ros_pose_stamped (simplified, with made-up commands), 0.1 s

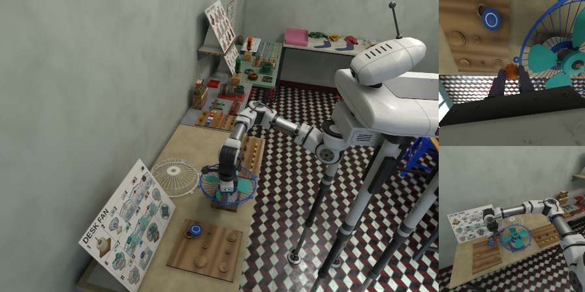R 684 177 174, 1 0 -100, 6 -100 0, 28. Base. Camera 732 970 1044, -1 -79 -61, -100 -2 5
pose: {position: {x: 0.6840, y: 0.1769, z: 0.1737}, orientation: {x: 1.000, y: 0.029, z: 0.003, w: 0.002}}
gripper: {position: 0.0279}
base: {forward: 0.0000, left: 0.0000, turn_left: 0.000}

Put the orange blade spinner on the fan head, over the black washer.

pose: {position: {x: 0.6769, y: 0.1259, z: 0.1919}, orientation: {x: 1.000, y: 0.029, z: 0.000, w: -0.001}}
gripper: {position: 0.0009}
